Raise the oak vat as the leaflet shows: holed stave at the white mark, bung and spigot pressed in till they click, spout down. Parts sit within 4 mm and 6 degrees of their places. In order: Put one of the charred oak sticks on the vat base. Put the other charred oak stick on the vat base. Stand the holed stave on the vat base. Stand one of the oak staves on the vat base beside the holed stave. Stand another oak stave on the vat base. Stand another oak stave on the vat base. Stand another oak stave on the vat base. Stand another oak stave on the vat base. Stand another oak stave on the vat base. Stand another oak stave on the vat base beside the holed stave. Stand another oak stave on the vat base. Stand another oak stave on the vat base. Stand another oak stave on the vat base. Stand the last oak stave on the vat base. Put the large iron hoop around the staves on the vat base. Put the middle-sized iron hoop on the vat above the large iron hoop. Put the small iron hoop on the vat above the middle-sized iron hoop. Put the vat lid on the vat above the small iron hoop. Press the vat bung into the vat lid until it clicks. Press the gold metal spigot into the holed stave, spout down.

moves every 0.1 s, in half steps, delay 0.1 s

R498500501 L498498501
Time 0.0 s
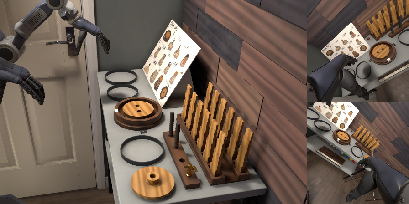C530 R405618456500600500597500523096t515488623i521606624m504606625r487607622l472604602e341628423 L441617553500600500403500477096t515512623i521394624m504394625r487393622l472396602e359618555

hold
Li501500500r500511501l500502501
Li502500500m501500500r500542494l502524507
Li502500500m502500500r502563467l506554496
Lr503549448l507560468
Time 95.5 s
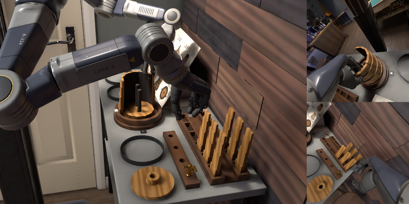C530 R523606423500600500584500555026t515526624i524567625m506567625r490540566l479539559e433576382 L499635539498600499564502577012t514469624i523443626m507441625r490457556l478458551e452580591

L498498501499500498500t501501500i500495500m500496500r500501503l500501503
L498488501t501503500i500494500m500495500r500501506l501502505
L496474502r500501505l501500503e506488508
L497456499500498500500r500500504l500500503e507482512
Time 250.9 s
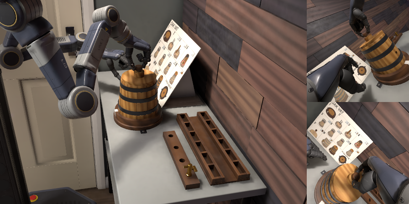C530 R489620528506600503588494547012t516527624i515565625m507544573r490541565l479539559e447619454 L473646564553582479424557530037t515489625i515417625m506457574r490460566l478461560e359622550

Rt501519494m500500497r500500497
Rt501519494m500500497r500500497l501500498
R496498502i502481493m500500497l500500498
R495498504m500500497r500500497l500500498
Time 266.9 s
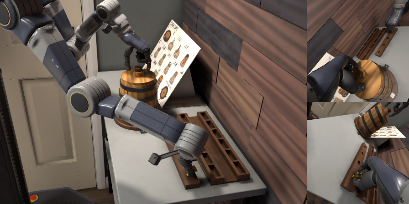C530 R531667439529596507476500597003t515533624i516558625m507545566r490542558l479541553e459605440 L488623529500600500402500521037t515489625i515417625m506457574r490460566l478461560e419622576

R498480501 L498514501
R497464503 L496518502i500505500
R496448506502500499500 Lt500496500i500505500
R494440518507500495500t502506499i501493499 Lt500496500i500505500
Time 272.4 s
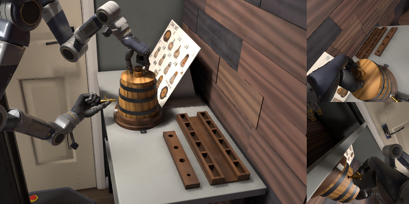C530 R459655521593471522477500597002t515534624i516558626m507545563r489543556l478542551e389618431 L488626528500600500402500521021t515478624i515430625m506455563r490457556l478458551e418623576

R513498505
R510498504
R508498503
R508498503
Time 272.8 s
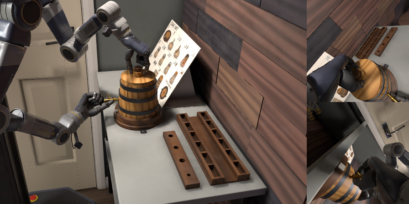C530 R461655522593471524475499597002t515534624i516558626m507545563r489543556l478542551e390618432 L488626528500600500402500521021t515478624i515430625m506455563r490457556l478458551e418623576

R507500501
R503500501
hold
hold
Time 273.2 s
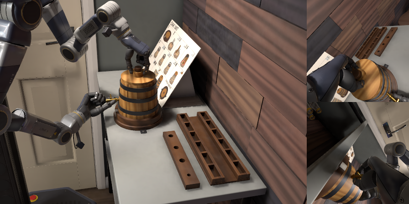C530 R463655522593471524475499597002t515534624i516558626m507545563r489543556l478542551e391619433 L488626528500600500402500521021t515478624i515430625m506455563r490457556l478458551e418623576

R499496503498500510500
R501494502494502522500
R503492501492502527500
R505494502493502529500e490484481
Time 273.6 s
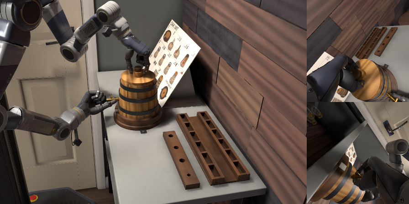C530 R464655523596482523476499597002t515534624i516558626m507545563r489543556l478542551e389617431 L488626528500600500402500521021t515478624i515430625m506455563r490457556l478458551e418623576

R510496502495502519500
R512498503499500507500
R517498504501500502500
R522498506
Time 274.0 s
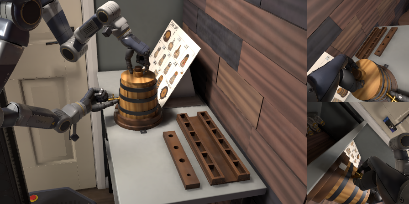C530 R466655523597494523477499597002t515534624i516558626m507545563r489543556l478542551e388616428 L488626528500600500402500521021t515478624i515429625m506455563r490457556l478458551e418623576

R524498505t501512496i502489496
R524496505500502500500 Lt501489498
R524496505t502511497
Rt501507499i501494498m500500502r500499501l501500501
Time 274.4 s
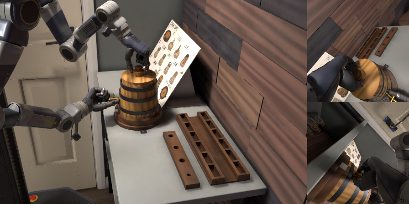C530 R467655524597495524476499597002t514534624i516557625m507545562r489543556l478542551e389616429 L488625528501600500402501521020t514476624i515427626m506455563r490457556l478458551e418623576

R516498502
R508498499m500499504r500499502l501499502
R500496500
R493496499t501506498r500499502l500499502
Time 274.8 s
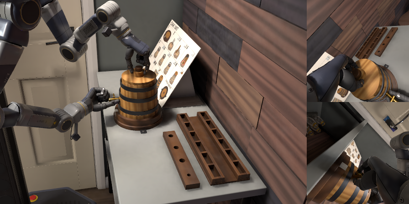C530 R467655524597495523477499597002t514534624i516558625m507544565r490542558l479541552e389616429 L488626528500600500402500521020t515476624i515427626m506455563r490457556l478458551e418623576

R490498498
R488498498t500508497i501490497
R488498498t500510497i501489497m500501500r500501499l500501499
R491498499
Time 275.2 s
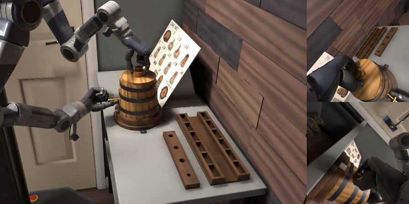C530 R466655523597495523477499597002t515533624i516558625m507544566r490541560l478540554e387615429 L489626528500600500402500521021t515478624i515429625m506455563r490457556l478458551e418623576

Rt500512496i502487495m500501498r500501498l500501498
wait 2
R496498500t500513496m500500498r500501498 Lt500494499i501507499
R498498501 Lt500499500i500499500
Lt500501500i500498500
R500498500t500510497i501491497l500500499 Lt500503500i500498500
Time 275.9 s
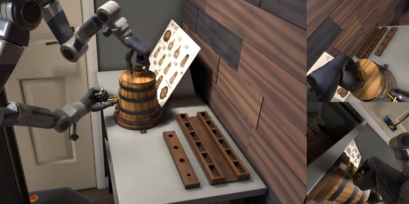C530 R466655523597495523477499597003t515534624i516557625m507545563r490543556l478541552e387615429 L488626528500600500402500521022t515478624i515428626m506455563r490457556l478458551e418623576

Rt500503499i500497499l501500500 Lt500504500i500497500
Rt500499500i500501500m500500501r500500501l500500501 Lt500508500i500493500m500501503r500501502l500501501
Rt500498500i500502500l500500501 Lt500510500i500489500m500501506r500504503l500501504
Rt500497500i500503500 L498498501i500492500m500500506r500501505l500501503
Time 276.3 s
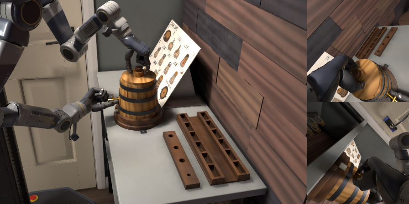C530 R466655523597495523477499597004t515533624i516558625m507545563r490543556l478541551e388616429 L488626528500600500402500521029t515483624i515423626m506455563r490457556l478459551e418623576

Rt500496500i499504500 Lm500500506r500501504l501501505
Rt500493500i499510500m500500502r500499502l500500501 Lm500501505r500499505l500500503
R498500501i499508500m500497505r500497504l501498505 Lm500501504l500500503
Ri500505500m499499504r500499503l501499504 Lr500500502
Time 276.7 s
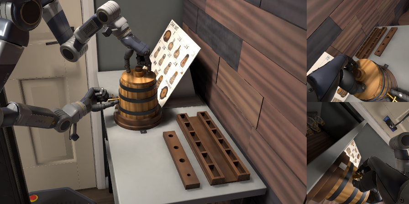C530 R466654523597494523477499597012t515528624i515564625m507545565r490543558l477541552e387616429 L488626528500600500402500521040t515490624i515415626m506456572r490459562l478460557e418623576

Rr500497504 Lr500500502
Rm499500503r500498504l500500502 Lm500500501l501500501
R491500499m500500504 Lr500500502
R479500496m500500505r500500502l500500502 L498498501r500501501l501501501
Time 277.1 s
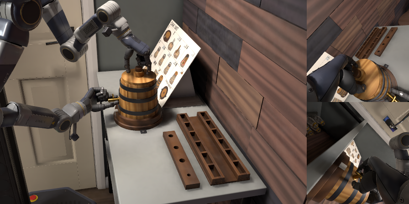C530 R466654523597494523477499597017t515524624i515569625m506543568r490539563l478540557e387616429 L488626528500600500402500521040t515491624i515415626m506457574r490459565l478460558e418623576

R466500493 L498488501
R455500491t500496500i500504500m500500503r500501501l501500501e487486486 L496476500
R443506489t500490500i500510500r500501501 L496460500
R438514487l501499501 L495446504
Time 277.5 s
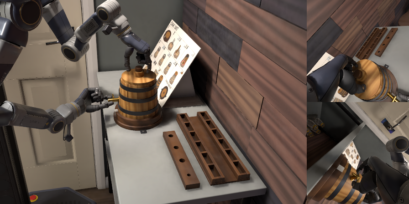C530 R459655522597495523477499597018t515523624i515570625m506543574r490539565l478540559e385613427 L488623528500600500402500521040t515491624i515415626m506457574r490460566l479461559e419622576

R437518485 L487444516
R443518487 L476452532
R457514492 L463466551
R474508496 L454476561
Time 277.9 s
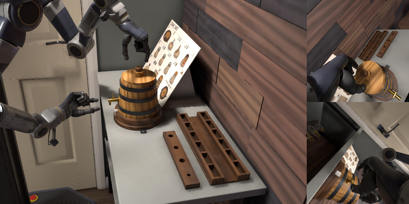C530 R446658518597495523477499597032t515515624i515579626m506543575r490540566l479539560e380610425 L486612532500600500402500521040t515491624i515415626m506457574r490460566l479461559e425619576

R487502499 L452484562
R494500500 L455486558
L466490543
L480494524
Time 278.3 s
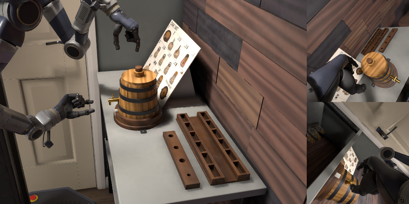C530 R443659518597494523477499597032t515514624i515579626m506543575r490540566l479539560e379609425 L476608545500600499402500521040t515491624i515415626m506457574r490460566l479461559e420621580

L491496510
hold
hold
L497500499
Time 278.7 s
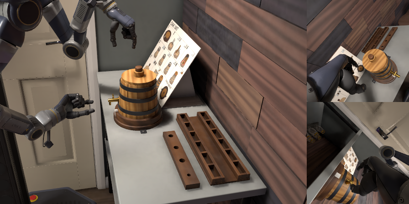C530 R443659518597494523477499597032t515514624i515579626m506543575r490540566l479539560e379609425 L474607548500600499402500521040t515491624i515415626m506457574r490460566l479461559e419621581

hold
hold
hold
hold
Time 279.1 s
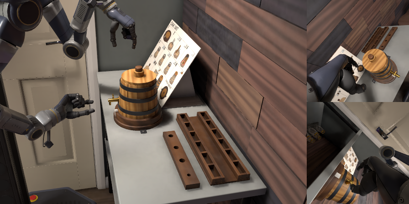C530 R443659518597494523477499597032t515514624i515579626m506543575r490540566l479539560e379609425 L474607548500600500402500521040t515491624i515415626m506457574r490460566l479461559e419621581

hold
hold
hold
